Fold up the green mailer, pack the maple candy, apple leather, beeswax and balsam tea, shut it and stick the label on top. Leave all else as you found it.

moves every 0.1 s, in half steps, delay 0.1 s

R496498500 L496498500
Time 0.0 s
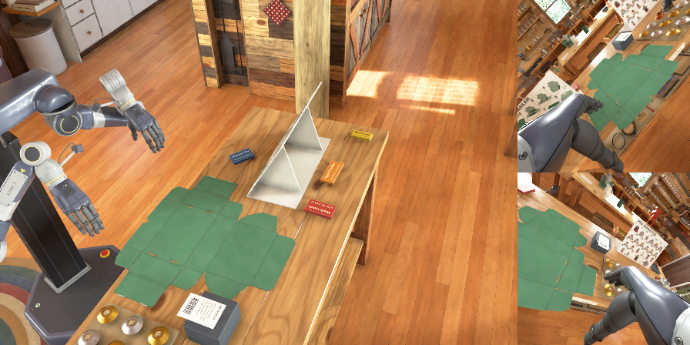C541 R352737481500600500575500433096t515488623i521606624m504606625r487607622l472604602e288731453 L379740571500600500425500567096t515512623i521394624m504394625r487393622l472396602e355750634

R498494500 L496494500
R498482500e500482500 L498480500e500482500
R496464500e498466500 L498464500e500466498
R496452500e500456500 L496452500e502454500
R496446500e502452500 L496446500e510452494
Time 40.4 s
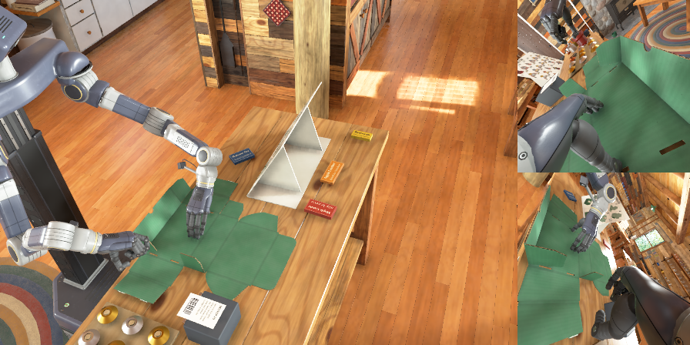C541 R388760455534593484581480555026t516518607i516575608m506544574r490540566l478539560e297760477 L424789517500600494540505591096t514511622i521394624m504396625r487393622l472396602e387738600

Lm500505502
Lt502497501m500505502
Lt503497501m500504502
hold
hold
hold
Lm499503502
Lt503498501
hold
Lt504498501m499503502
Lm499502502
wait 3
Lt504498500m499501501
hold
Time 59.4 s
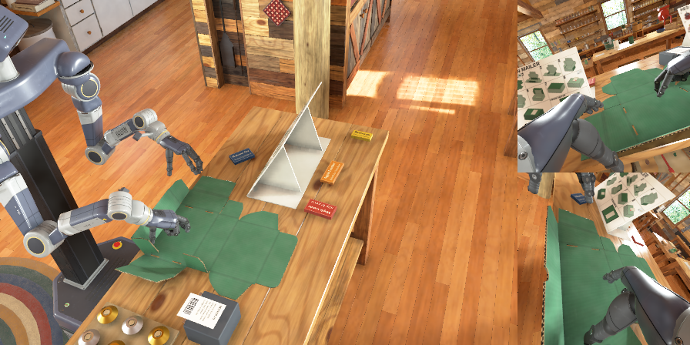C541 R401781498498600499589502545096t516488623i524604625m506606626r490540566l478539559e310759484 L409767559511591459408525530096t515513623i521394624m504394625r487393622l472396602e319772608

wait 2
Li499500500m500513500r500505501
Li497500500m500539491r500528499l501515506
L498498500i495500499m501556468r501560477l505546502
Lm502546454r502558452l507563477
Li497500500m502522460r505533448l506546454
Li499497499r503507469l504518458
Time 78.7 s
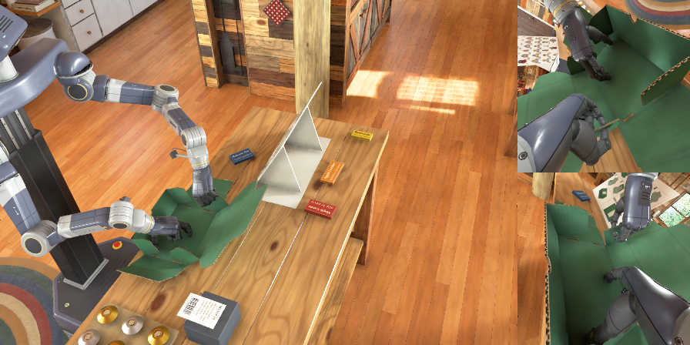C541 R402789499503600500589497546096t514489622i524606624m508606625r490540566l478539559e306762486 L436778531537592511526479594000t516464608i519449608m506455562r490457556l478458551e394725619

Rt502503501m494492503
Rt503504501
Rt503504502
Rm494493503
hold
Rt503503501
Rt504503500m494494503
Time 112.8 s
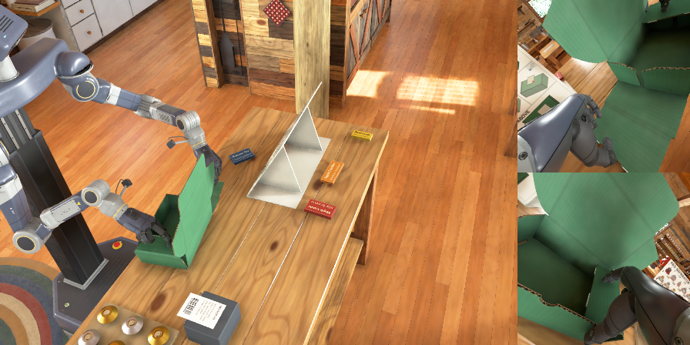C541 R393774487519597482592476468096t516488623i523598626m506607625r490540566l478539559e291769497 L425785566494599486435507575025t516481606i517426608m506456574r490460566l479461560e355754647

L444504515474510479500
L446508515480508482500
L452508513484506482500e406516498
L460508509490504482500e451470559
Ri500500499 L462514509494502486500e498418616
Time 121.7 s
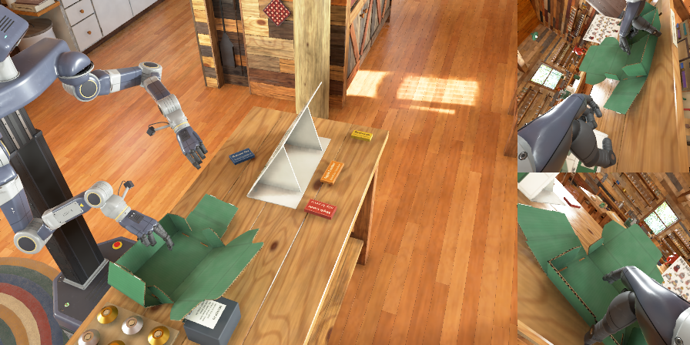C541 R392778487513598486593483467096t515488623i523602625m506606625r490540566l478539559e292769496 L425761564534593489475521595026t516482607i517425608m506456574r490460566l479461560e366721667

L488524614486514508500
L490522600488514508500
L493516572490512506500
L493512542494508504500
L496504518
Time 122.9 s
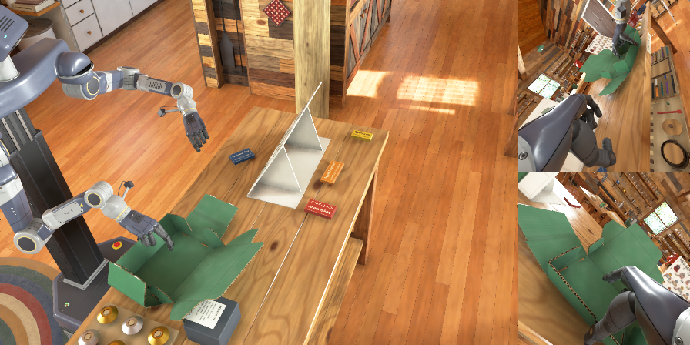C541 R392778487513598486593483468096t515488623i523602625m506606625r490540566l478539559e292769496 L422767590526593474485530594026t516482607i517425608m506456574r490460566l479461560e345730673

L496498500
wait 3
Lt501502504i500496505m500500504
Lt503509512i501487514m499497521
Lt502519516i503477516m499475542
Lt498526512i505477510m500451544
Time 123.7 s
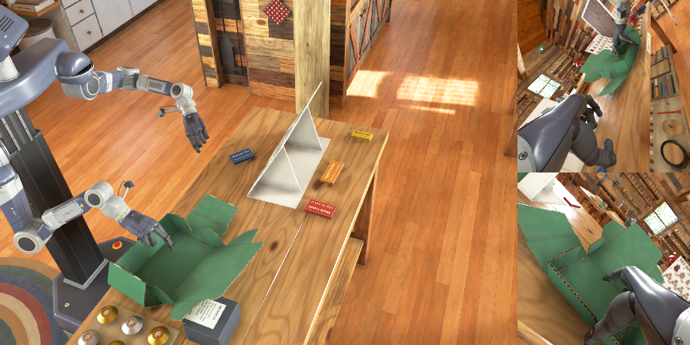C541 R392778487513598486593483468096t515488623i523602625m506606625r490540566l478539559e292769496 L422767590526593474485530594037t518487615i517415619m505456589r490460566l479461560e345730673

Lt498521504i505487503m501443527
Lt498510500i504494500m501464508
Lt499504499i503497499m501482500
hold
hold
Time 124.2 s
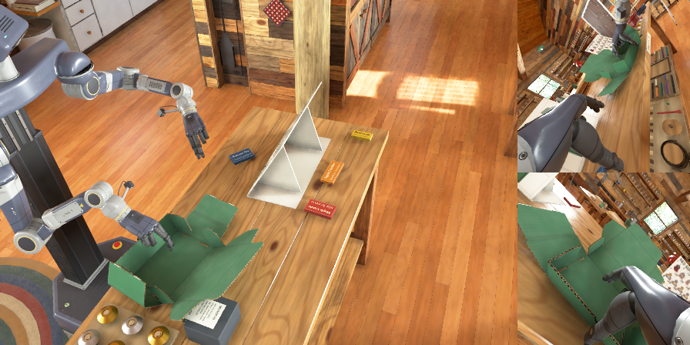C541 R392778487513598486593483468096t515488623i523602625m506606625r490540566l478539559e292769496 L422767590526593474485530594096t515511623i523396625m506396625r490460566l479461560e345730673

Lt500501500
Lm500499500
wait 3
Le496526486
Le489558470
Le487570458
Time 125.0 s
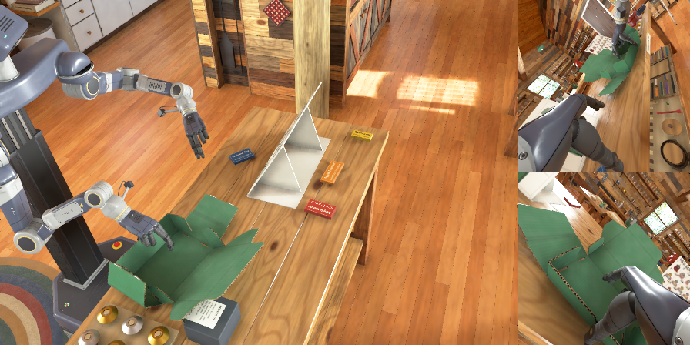C541 R392778487513598486593483468096t515488623i523602625m506606625r490540566l478539559e292769496 L422767590526593474486530594096t515512623i524396625m506394625r490460566l479461560e344736670

Le491568452
Le493564448
Le495560444
Le497554442
Le501548440
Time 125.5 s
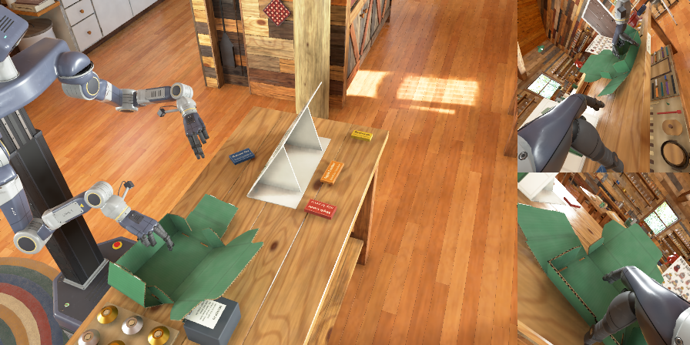C541 R392778487513598486593483468096t515488623i523602625m506606625r490540566l478539559e292769496 L422767590526593474485531594096t515512623i524396625m506394625r490460566l479461560e341753655

Le503544440
Le505538440
Le505530442
Le505522450
hold
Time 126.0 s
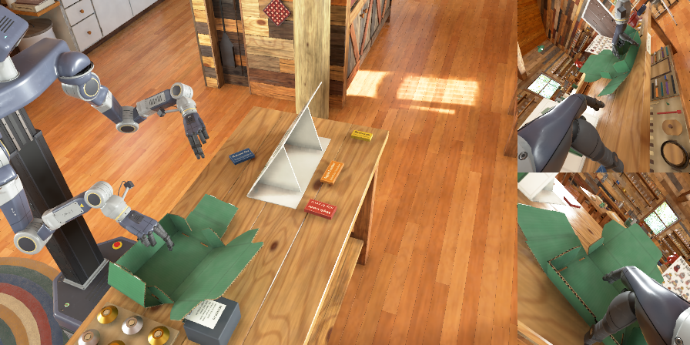C541 R392778487513598486593483468096t515488623i523602625m506606625r490540566l478539559e292769496 L422767590526593474485531594096t515512623i524396625m506394625r490460566l479461560e342763639

hold
hold
R492500502500506496500t500502501i500499500m500498500 L502492486498496510500t500498501i500502501m500503500
R484500506502510494500t500504501i500497500m500495500 L505488472494490520500t500489501i500511500m500511500
R482500510502512492500t500504501i500498500 L507484464491486526500t500489501i500511500m500512500
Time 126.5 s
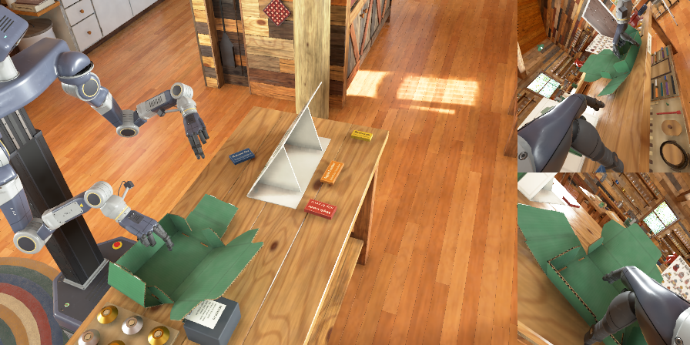C541 R391778487515598485592481465096t515489623i523600626m506605625r490540566l478539559e290770498 L422766588522594473482531593096t515511623i524397625m506395625r490460566l479461560e345762639

R480500508500514492500t500507501i501501499m500495500 L509482460491486528500t500487500i500510499m500512500
R478502510500516490500i501503498m500495500 L511480456489484530500t500488500i500511500m500512500
R476502509502518490500i501504498m500495500 L511480454487482534500t500488500i500506500m500512500
R478500510502516490500i500509498m500495500 L511480454487482536500i500506500m500505500
R482500508500514492500m500495500 L511480452489482534500i500504500m500504500
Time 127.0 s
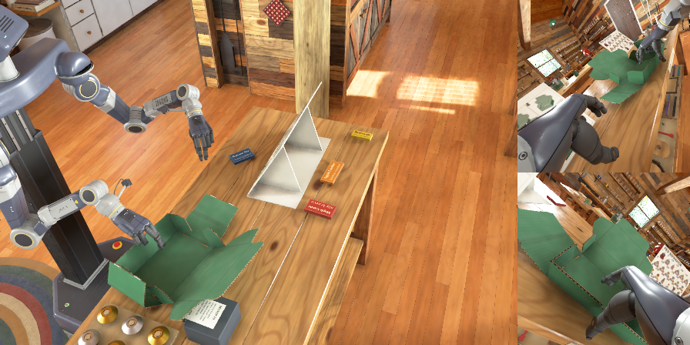C541 R386778490521597484584474452084t515497626i524595627m506597625r490540566l478539559e282771506 L425762576498594465459531586060t515491624i524415625m506416625r490460566l479461560e355758639

R484502506500512494500t499500499m500495500 L509482452489482534500t500493500i500505500m500503500r500500499l500500499
R486502504502510494500t500503500m500495500 L509484452487482534500t500499500i500502500r499500500
R492500504t500504500m500495500 L511486452487482534500t500492500i500504500m500504500r500500499
Rt500504500m500495500 L511488452489482536500t500502500i500499500m500500499r500500501
Rm500495500 L509492454489482536500i500499500m500499500
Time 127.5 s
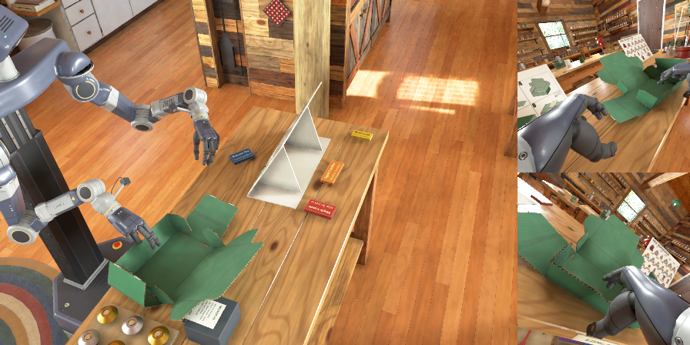C541 R383779491524596483578471445080t515500625i523602626m506589625r490540566l478539559e279772509 L428757563475584453436522574048t515484624i524420625m506420625r490460565l478461559e364755635

Rt500503500m500495500 L509496454487482534500l500500501
Rt500503500m500495500 L509498454487482534500
Rt500503500m500495500 L507498452489482534500
Rt500503500m500495500 L509500452489480534500
Rt500503500m500495500 L509500454489480534500
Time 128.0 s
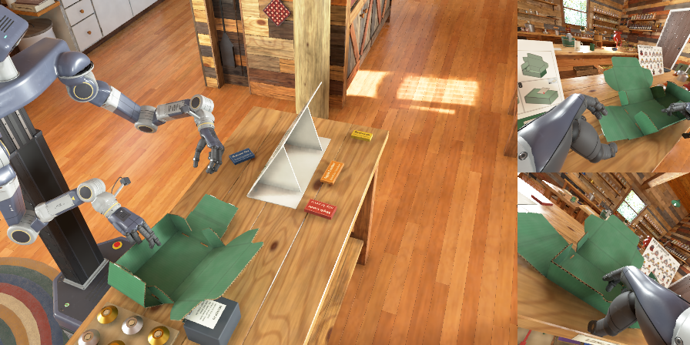C541 R384779491524596483578471445072t515505625i523602626m506581625r490540566l478539559e279772509 L430756549458567438420505560054t515487624i524419625m506418625r490460566l478461560e368755629

Rt500503500m500495500 L507500454487482536500
Rt500503500m500495500 L507500454487482534500
Rt500503500m500495500 L507500458489484530500
Rt500503500m500495500 L505500464491486528500
Rt500503500m500495500 L503498470494488522500
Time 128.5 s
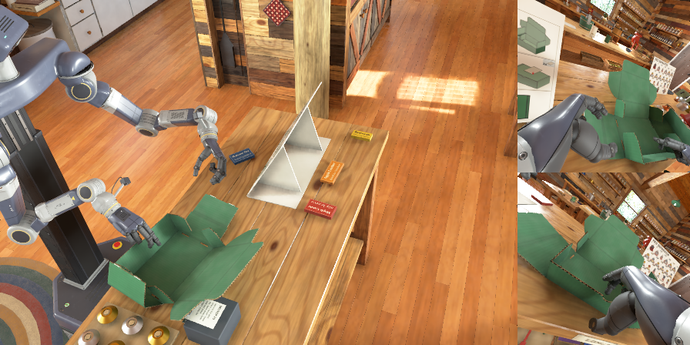C541 R384779491524596483578471445064t515509625i523602626m506573625r490540566l478539559e279772509 L433755536452545425413484546054t515487624i524419625m506418625r490460566l478461560e370755623

Rt500503500m500495500 L500498476494490518500
Rt500503500m500495500 L500498486e504498500
Rt500503500m500495500 L498500496
Rt500503500m500495500
Rt500503500m500495500 L498498502500500500500
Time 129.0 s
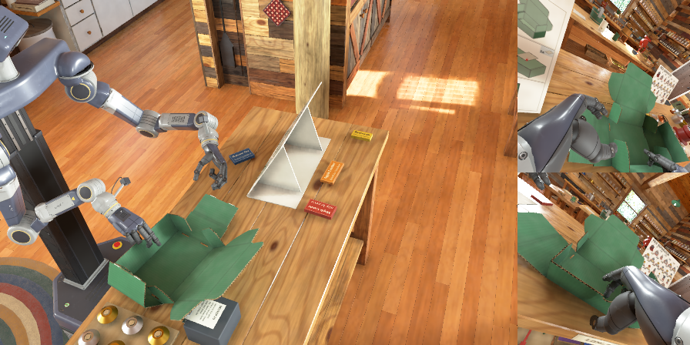C541 R384779491524596484578471445056t515513625i523602626m506565625r490540566l478539559e279772509 L434755532452536420413476542054t515487624i524419625m506418625r490460566l478461560e371755623

Rt500503500m500495500
Rt500503500m500495500
Rt500504500m500495500
Rm500495500
Rt500504500m500495500
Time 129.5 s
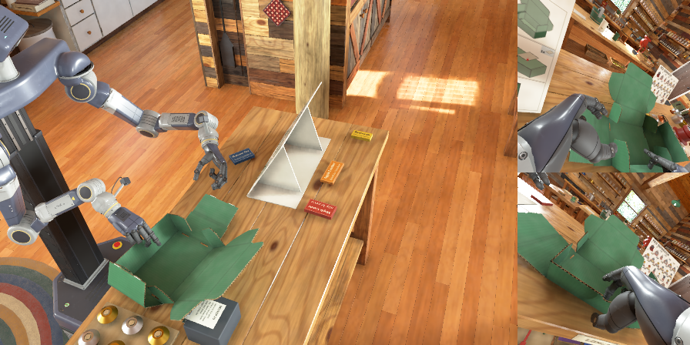C541 R384779491524596484578471445047t515518625i523602626m506557626r490540566l478539559e279772509 L434755532452536420413476542054t515487624i524419625m506418625r490460566l478461560e371755623

Rt500504500m500495500
Rt500504500m500495500
Rt499504500
Rt499504500
Rt500505499
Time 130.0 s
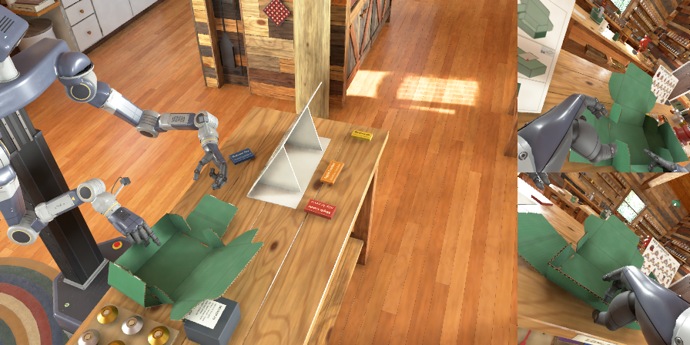C541 R384779491524596484578471445038t515523625i523602626m506551626r490540566l478539559e279772509 L434755532452536420413476542054t515487624i524419625m506418625r490460566l478461560e371755623

Rt500505500
Rt500504500
Rt500503500
Rt500504500
hold
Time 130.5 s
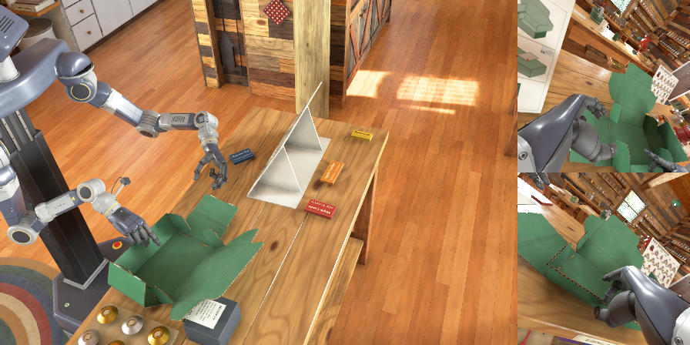C541 R384779491524596484578471445032t515529625i523602626m506551626r490540566l478539559e279772509 L434755532452536420413476542054t515487624i524419625m506418625r490460566l478461560e371755623

Rt500503500
Rt500504500
Rt500504500
Rt500501500i498501500m500500499
Ri498502499m498501497
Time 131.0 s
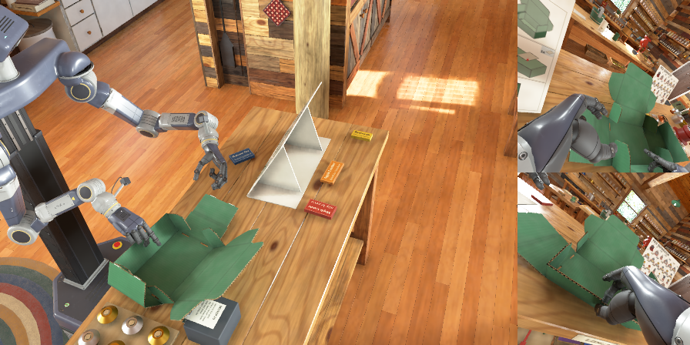C541 R383779491524596484578471445028t515534625i523602625m506551626r490540566l478539559e279772509 L434755532452536420413476542054t515487624i524419625m506418625r490460566l478461560e371755623

Rt501511498i499487503m498504499
Rt500501499i501481503m498500497
Rt501512497i502481503m500497496
Rt502516495i501481501m501492494
Rt503523493i499481499m501489492
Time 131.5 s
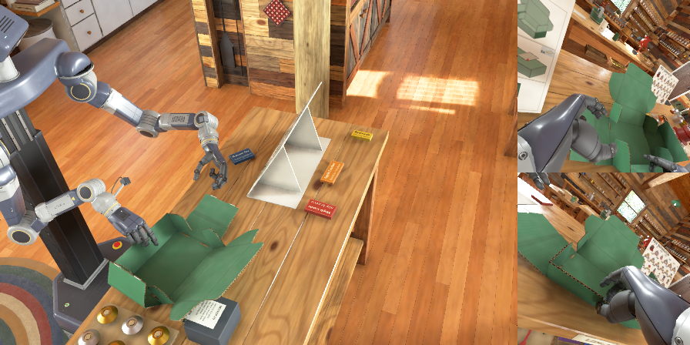C541 R384779491524596484578471445012t516540624i523581629m504553622r490540566l478539559e279772509 L434755532452536420413476542054t515487624i524419625m506418625r490460566l478461560e371755623

Ri498481498m501485490
Ri498481496m502485490
Rt503517493i499482495
Ri499486495
Ri499485494m499494498
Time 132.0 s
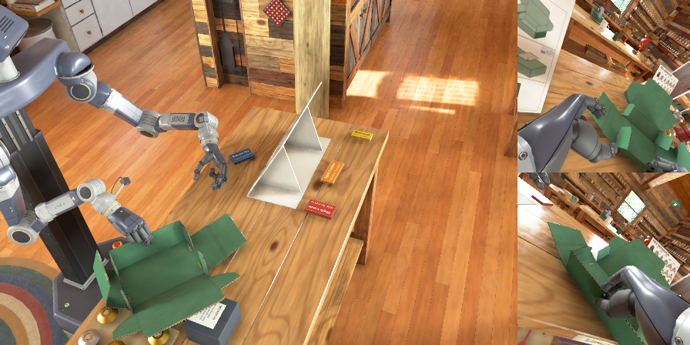C541 R384779491524596483578471445000t520543624i522559626m506552621r490540566l478539559e279772509 L434755532452536420413476542054t515487624i524419625m506418625r490460566l478461560e371755623

Ri498483493m499492498
Ri499483493m500489496
Rm501488495
R496500504i499485493m500487492
R494500512t498519492i498487494m499487490
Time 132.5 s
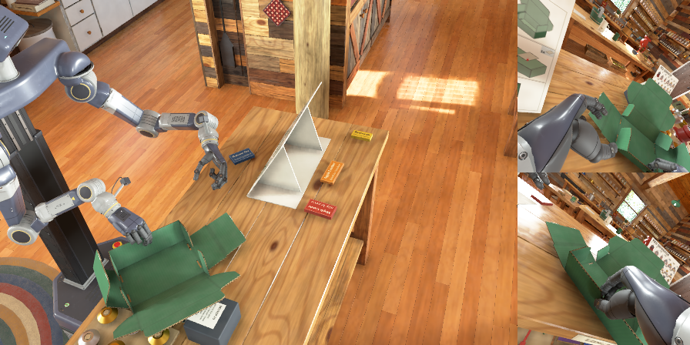C541 R383779491524596483578471445000t520541625i522555625m504548622r490540566l478539559e279772509 L434755532452536420413476542054t515487624i524419625m506418625r490460566l478461560e371755623

R494498520500496500500
R494498522500492500500
R492500524500490500500
R491500526500488500500
R493498526500484500500
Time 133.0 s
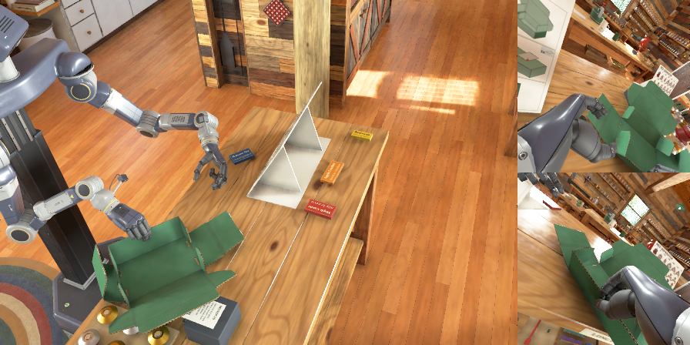C541 R382779498525596485582471451000t521540625i521555624m505547620r490540566l478539559e276772512 L434755532452536420413476542054t515487624i524419625m506418625r490460566l478461560e371755623

R493500526500482500500
R493500526500482500500
R495500528500482500500
R495498528502480498500
R495498526502480500500
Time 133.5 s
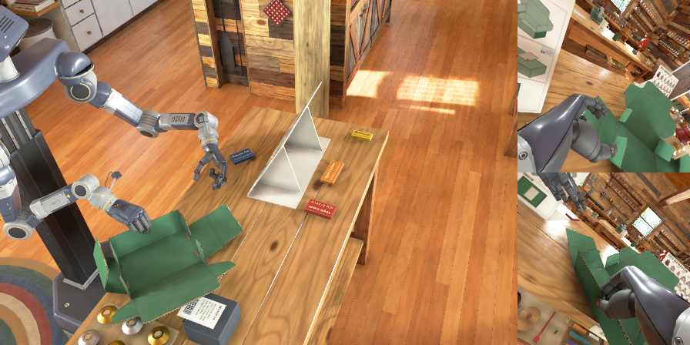C541 R381779505528596490589471466000t522540625i520555625m505545618r490540566l478539559e272772516 L434755532452536420413476542054t515487624i524419625m506418625r490460566l478461560e371755623

R498500524500480500500
R500500524500480500500
R502498522500480500500
R502498522502480500500
R502500520502480500500
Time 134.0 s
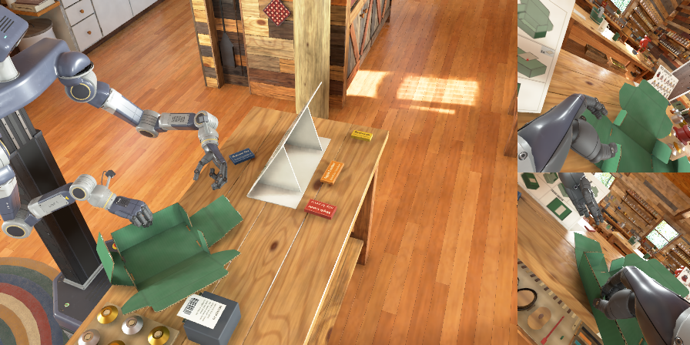C541 R381779512528596495594471483000t523541625i520555625m505542617r490540566l478539559e272772517 L434755532452536420413476542054t515487624i524419625m506418625r490460566l478461560e371755623

R502500518500480498500
R504498516500482498500
R504500514502484500500m499511506
R502500512502486500500m498514508
R502500510500488500500m498515508
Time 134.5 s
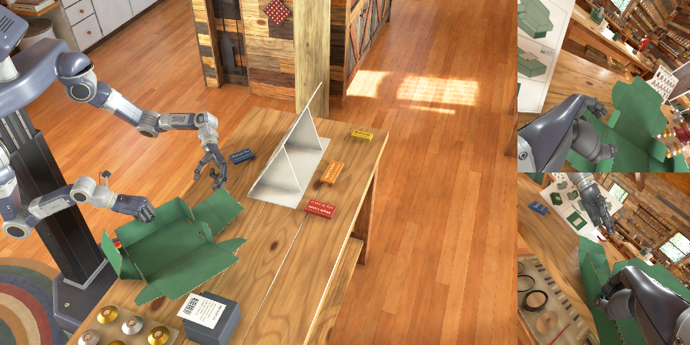C541 R382779516529596500596471498000t524542624i520556625m504549621r490540566l478539559e272772516 L434755532452536420413476542054t515487624i524419625m506418625r490460566l478461560e371755623

R502500508500492500500t494517493i500486494m500503501
Rm501496498
Rm501494497
hold
hold
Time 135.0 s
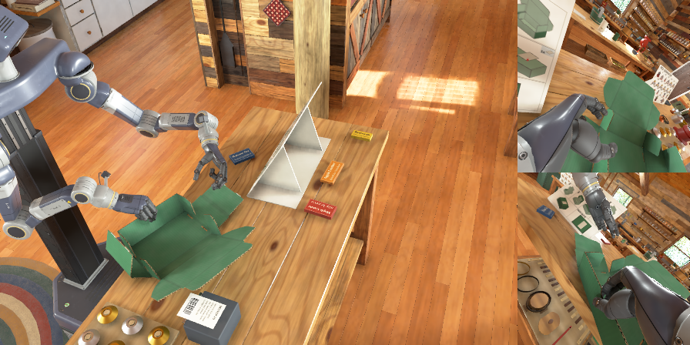C541 R383779517529596501596471501000t524542624i521556625m504549621r490540566l478539559e273772516 L434755532452536420413476542054t515487624i524419625m506418625r490460566l478461560e371755623

L502500496506506494500
L506502490512516484500
L510504484520524476500
L512506480527530471500
L512508478529534467500
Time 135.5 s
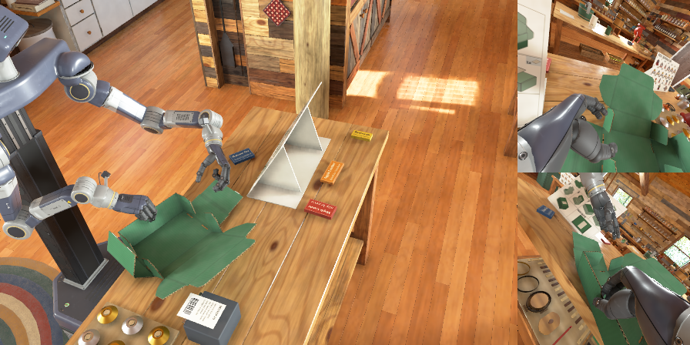C541 R383779517529596501596471501000t524542624i521556625m504549620r490540566l478539559e273772516 L436757530447555436418483554054t515487624i524419625m506418625r490460566l478461560e380747620

L512508478529534467500
L512508478529534467500
L512508478529534465500
L512508478529534465500
L510510478531534467500
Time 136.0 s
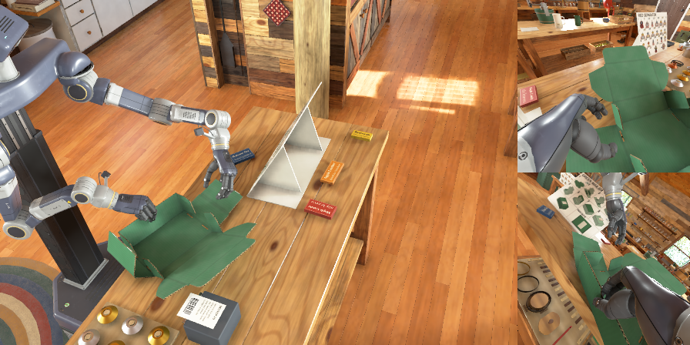C541 R383779517529596501596471501000t524542624i521556625m504549620r490540566l478539559e273772516 L441761525454584473435489575054t515487624i524419625m506418625r490460566l478461560e391732610

L507522474533530467500
L501538468537524465500e513462452
L495554462539518463500
L493564458541512463500
L493568470531508475500
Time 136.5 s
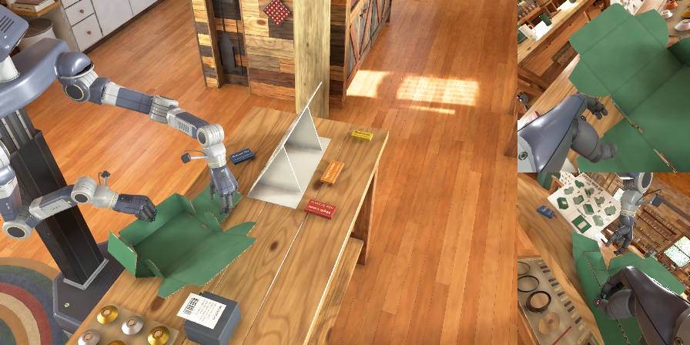C541 R383779517529596501596471501000t523542624i521556625m504549620r490540566l478539559e273772516 L442774518482597514447478582054t515487624i524419625m506418625r490460566l478461560e394724596

L494564488514504488500
L494554504
L492536508
L490518510
L490506512
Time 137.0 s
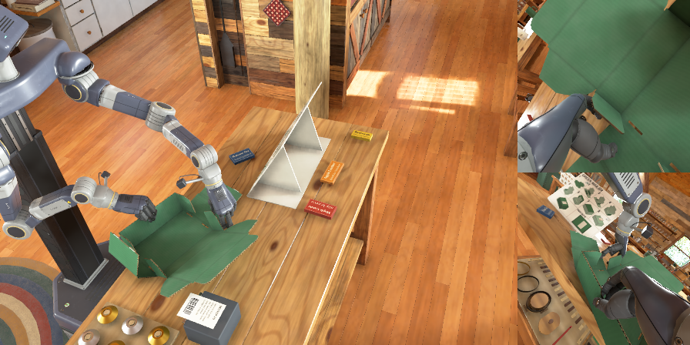C541 R383779517529596501596471501000t523542624i521556625m504549620r490540566l478539559e273772516 L441786517487597521447475581054t515487624i524419625m506418625r490460566l478461560e392728593

L492500516498498500500
L496500522500496500500
L499500530500492500500
L497498536500490500500e503506534
L495498540500490500500
